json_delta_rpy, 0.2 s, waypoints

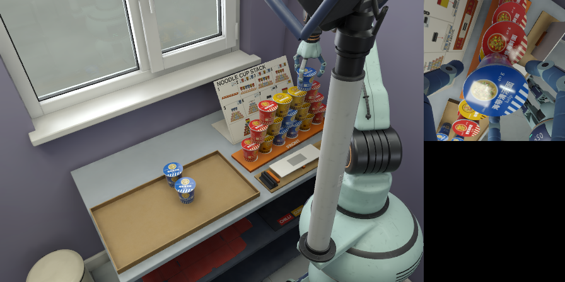R 509 -320 312, 0 -1 -100, -100 7 0, 91, tips 0 -54 146, 46 27 146, -46 27 146. Base. Camera -333 659 1014, 65 -39 -65, -55 -84 -4

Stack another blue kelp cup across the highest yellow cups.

{"arm": {"position": {"x": -0.3, "y": 3.4, "z": 22.5}, "thumb": {"thumb_x": 0.0, "thumb_y": -0.2, "thumb_z": 0.0}, "index": {"index_x": -0.2, "index_y": -0.1, "index_z": 0.0}, "middle": {"middle_x": -0.8, "middle_y": -0.1, "middle_z": -0.2}}}
